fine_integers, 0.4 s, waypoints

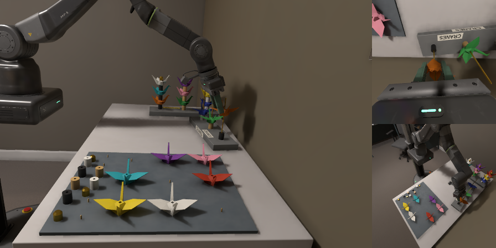R 805 -96 148, 38 6 -92, -16 99 0, 36. Base. Camera 598 -1026 381, 9 95 -31, 99 -7 7
80498,-9618,14755,-2171,27347,451,3555,0,0,0

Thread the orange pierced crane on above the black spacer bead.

80522,-9622,8942,-2177,27331,443,3537,-13,-14,0
